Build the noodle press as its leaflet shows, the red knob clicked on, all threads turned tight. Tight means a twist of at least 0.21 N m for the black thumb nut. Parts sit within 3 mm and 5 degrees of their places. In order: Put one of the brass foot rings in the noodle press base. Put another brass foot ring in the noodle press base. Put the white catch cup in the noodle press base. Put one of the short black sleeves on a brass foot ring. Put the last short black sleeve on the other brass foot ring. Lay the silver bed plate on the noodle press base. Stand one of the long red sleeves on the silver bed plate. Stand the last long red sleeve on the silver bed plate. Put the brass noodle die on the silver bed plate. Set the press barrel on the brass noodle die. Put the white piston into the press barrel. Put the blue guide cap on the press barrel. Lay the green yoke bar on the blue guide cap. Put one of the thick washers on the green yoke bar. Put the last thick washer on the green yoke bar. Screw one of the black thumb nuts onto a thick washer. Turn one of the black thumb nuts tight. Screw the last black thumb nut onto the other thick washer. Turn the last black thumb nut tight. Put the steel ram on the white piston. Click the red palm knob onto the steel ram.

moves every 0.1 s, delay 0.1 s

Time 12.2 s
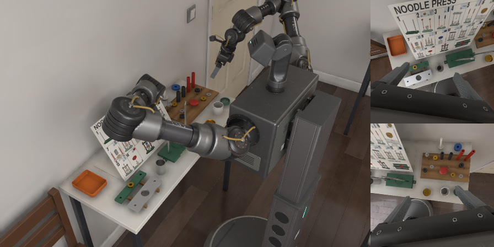C541 R534754639462592509524500597110e611673661 L453754533481592534586500550110e455672452

R501500501 B500500522
L500499501 B500500516
R502499501500501500500 L500499501500501500500 B500500509
hold
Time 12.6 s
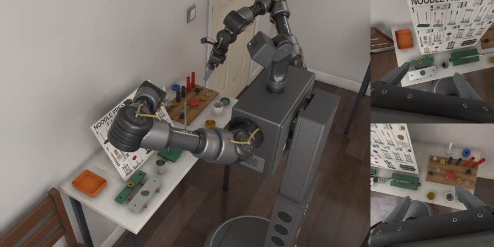C541 R525754635462592506517500599110e601673662 L453754523478592532583500556110e459672443

R501500500
hold
hold
hold
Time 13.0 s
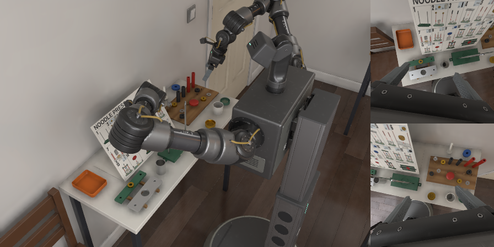C541 R525754635462592506517500598110e600673662 L453753523478592532583500556110e460672442

hold
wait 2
R501508506500500501500 L500502498499496500500
R501517514500499502460 L500506496499491499500
R501529523501498503460 L501509495498486499500
